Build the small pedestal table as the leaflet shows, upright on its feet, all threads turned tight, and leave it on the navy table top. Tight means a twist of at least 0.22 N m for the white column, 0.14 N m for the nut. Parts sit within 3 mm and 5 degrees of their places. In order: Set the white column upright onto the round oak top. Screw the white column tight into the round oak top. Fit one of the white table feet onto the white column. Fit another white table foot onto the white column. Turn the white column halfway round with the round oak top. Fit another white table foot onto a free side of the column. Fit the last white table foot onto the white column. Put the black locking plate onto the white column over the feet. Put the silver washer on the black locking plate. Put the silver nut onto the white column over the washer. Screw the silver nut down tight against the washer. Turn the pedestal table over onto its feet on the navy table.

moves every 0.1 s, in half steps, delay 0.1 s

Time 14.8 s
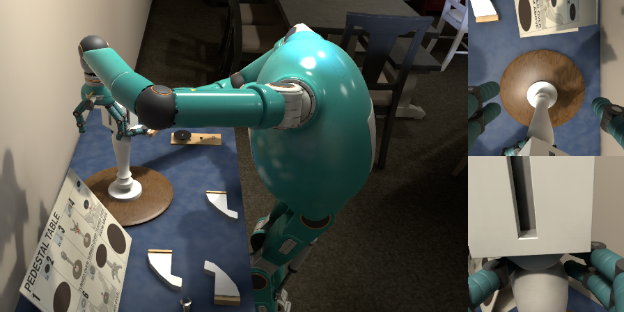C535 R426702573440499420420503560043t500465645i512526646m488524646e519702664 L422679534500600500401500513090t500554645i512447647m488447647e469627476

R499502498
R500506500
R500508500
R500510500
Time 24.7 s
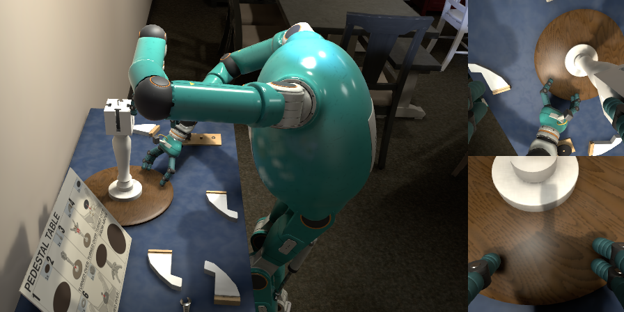C535 R449755589454582465439499579090t500446646i512553647m488553647e510687672 L453678554500600500406500535116t500566646i512433647m488433647e467625481

Rm500501500 L414500490t500502500
L418500524t500503499
L429502550t500503499e471500566
L453502571t500503499
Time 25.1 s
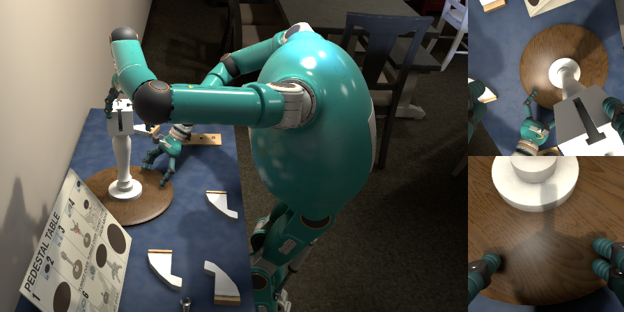C535 R449755589454582465439499579090t500446646i512553647m488553647e510687672 L436678551501600500406501535116t500566646i512433647m488433647e465627483

L478500583t500503499
L508498586
L536500578501498502500
L562500560
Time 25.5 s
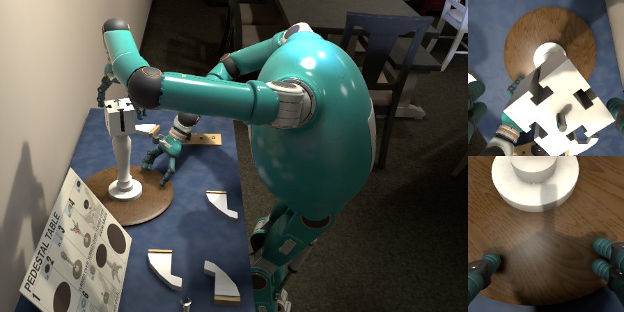C535 R449755589454582465439499579090t500446646i512553647m488553646e510687672 L430678568501600500406501535120t500570645i512433647m488433647e460627500

L577500537500500500500t500499500
L583500504t500498501
L580500477t500497501
L566502448
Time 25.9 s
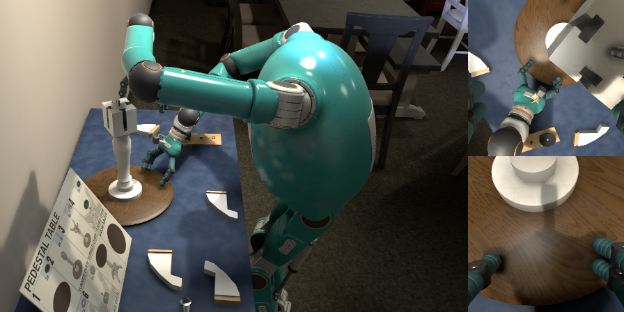C535 R449755590454582465439499579090t500446646i512553647m488553646e510687672 L446678576500600500406500534121t500571645i512433647m488433647e460626503

L547502429t500497501
L516500418
L487500414t500498500
L457502425
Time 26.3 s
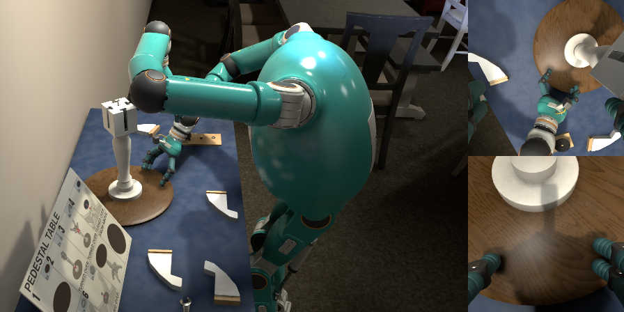C535 R449755589454582465439499579090t500446646i512553647m488553647e510687672 L457678562500600500406500534117t500567646i512433647m488433647e464625488

L435502443e518500461
L422500470500498500500e504500494
L416500498t500503500e489504522
L420502528t500504499
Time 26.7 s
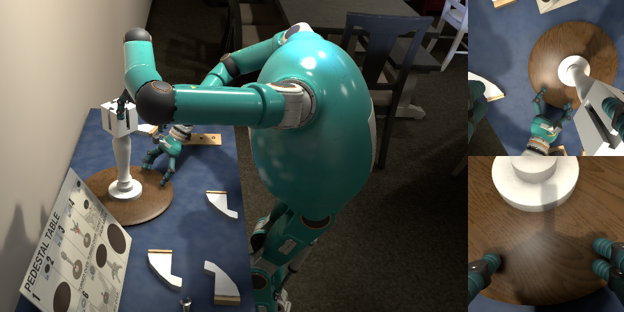C535 R449755589454582465439499579090t500446646i512553647m488553647e510687672 L442678549500600500406500533115t500565646i512433647m488433647e467626480

L431502554t500504499
L455500575498500501500
L483500585
L514500585
